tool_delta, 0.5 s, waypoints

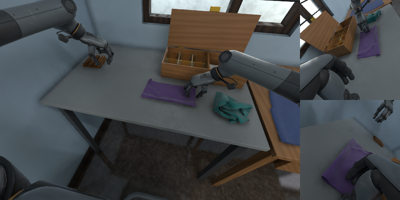R 220 490 464, -6 100 2, -97 -6 23, 29, tips 17 24 123, 26 70 125, 6 70 125, -13 40 67. L -222 352 551, 0 100 0, -95 0 -33, 31, tips 17 -23 123, 26 -71 125, 6 -71 125, -13 -41 66. Base. Head 12 49. Camera 508, 0 75 66, 100 0 0

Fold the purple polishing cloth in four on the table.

R500500502500500500471t502522494i499488497m500488496r500500495 L500500500t500500500i500500500m500501500r500500500 E500499
